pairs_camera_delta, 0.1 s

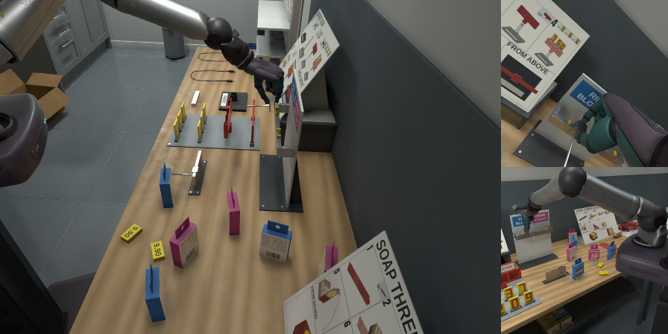R 64 -196 934, 16 77 62, 99 -12 -12, 5, tips 15 31 124, 16 58 125, 6 45 63, -10 43 56, -22 42 51. Camera 702, 4 -77 -63

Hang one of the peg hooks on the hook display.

position x=+11 y=+2 z=+2 rotation rx=+0.2 ry=+0.2 rz=-0.3 grip=-5 thumb thumb_x=+0 thumb_y=+13 thumb_z=-4 index index_x=+2 index_y=-13 index_z=-5 middle middle_x=+0 middle_y=+0 middle_z=+0 ring ring_x=+0 ring_y=+0 ring_z=+0 little little_x=+1 little_y=-1 little_z=+1
